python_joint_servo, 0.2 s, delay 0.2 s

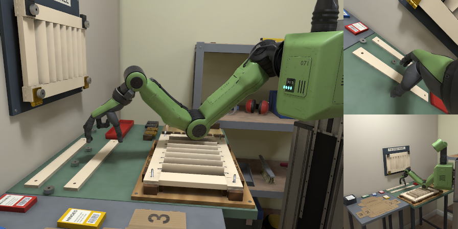R joints 36 18 96 -101 22, 603 -313 82, -4 -1 -100, 87 -49 -3, 87, tips 15 -4 125, 24 98 126, 7 98 125, -10 40 66. Torso joints 644. Base. Camera 774 510 364, -44 -87 -23, -90 44 4
arm.servo_j([0.630, 0.310, 1.679, -1.769, 0.392])
arm.gripper.move(0.087)
arm.move_thumb(0.015, -0.004, 0.125)
arm.move_index(0.024, 0.098, 0.126)
arm.move_middle(0.007, 0.098, 0.125)
arm.move_ring(-0.010, 0.040, 0.066)
torso.move(0.644)
base.move(0.000, 0.000, 0.000)

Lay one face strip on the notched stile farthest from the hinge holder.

arm.servo_j([0.717, 0.317, 1.400, -1.570, 0.364])
arm.move_middle(0.006, 0.098, 0.125)
